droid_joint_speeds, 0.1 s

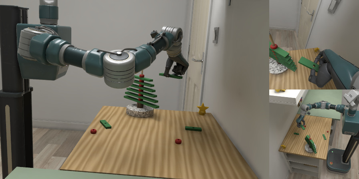R joints 79 23 -65 88 83 -71 17, 568 86 217, -20 17 -97, 67 74 0, 10, tips 18 29 107, 18 63 108, 7 45 63, -10 43 56, -22 42 51. Torso joints 628. Base. Camera 470 -1115 409, -5 98 -21, 100 6 5

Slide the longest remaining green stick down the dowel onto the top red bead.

[0.34, -0.23, -0.09, 0.23, -0.03, -0.10, 0.65, 1.00, 0.000, 0.000, 0.000, 0.000, 0.000, 0.000, 0.000, 0.000, 0.000, 0.000, 0.000, 0.000, 0.000, 0.000, 0.000, -0.014, 0.000, 0.000, 0.00]
